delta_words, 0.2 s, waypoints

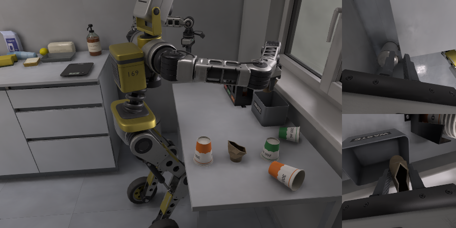R 461 527 1128, 17 95 25, -16 -23 96, 39. L 94 509 1551, 0 100 0, -37 0 -93, 20. Base. Camera 1431, -2 51 86, 100 4 0

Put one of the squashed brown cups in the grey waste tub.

R down 7 near 1 close 2 L right 0 tipaway 0 B500500500
